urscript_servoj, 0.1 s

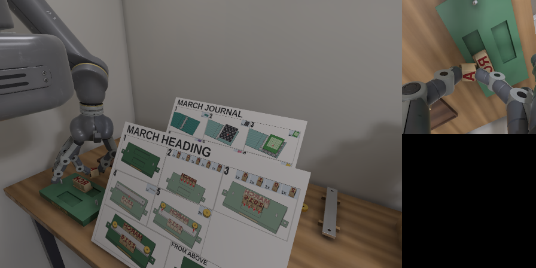R joints -72 67 -36 130 -64 -49 -10, 314 202 884, -12 7 -99, -86 49 14, 17, tips 0 -22 175, 30 99 175, 0 18 178, -30 98 175. Torso joints 980. Base. Camera -3 -373 1265, 78 47 -42, 52 -85 2
servoj([-1.2516, 1.1702, -0.6315, 2.2774, -1.1097, -0.8573, -0.1824])
rq_move(227)
set_thumb([0.000, -0.022, 0.175])
set_index([0.030, 0.099, 0.175])
set_middle([0.000, 0.018, 0.178])
set_ring([-0.030, 0.098, 0.175])
set_torso([0.980])
set_base([0.000, 0.000, 0.0000])

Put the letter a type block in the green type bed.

servoj([-1.3187, 1.1950, -0.6564, 2.3017, -1.1115, -0.8807, -0.4149])
rq_move(251)
set_thumb([0.000, -0.013, 0.172])
set_middle([0.000, 0.005, 0.172])
set_base([0.000, 0.000, -0.0003])
